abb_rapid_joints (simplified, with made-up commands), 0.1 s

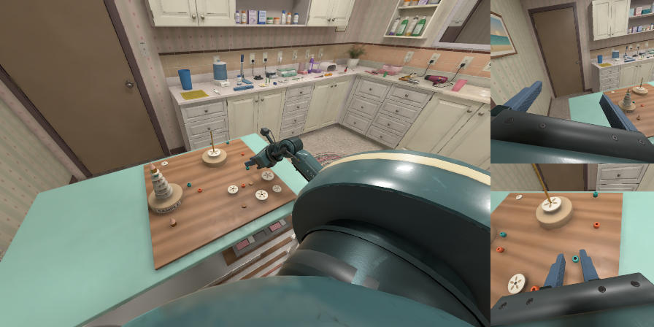R joints -10 40 24 111 -124 64 -15, 466 -438 925, 74 14 -66, 19 -98 0, 28. L joints -3 58 69 136 -84 72 -14, 338 367 1315, 93 -35 -7, -35 -86 -38, 110. Torso joints 424. Base. Head -43 40. Camera 91 -58 1362, 56 -52 -64, -68 -73 0
T_ROB_R: MoveAbsJ [-9.6,39.8,23.8,110.6,-123.9,63.7,-15.3], v10, fine, tool0;
T_ROB_R: g_MoveTo 28.2;
T_ROB_L: MoveAbsJ [-2.7,58.0,68.9,136.0,-84.2,72.3,-13.6], v10, fine, tool0;
T_ROB_L: g_MoveTo 110.0;
Set_torso [424.2];
Set_base [0.0,0.0,0.0];
Set_head [-43.1,40.0];

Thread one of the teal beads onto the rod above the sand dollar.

T_ROB_R: MoveAbsJ [-9.8,39.8,24.0,110.5,-124.1,63.3,-15.5], v30, fine, tool0;
Set_base [-0.1,-0.1,0.0];
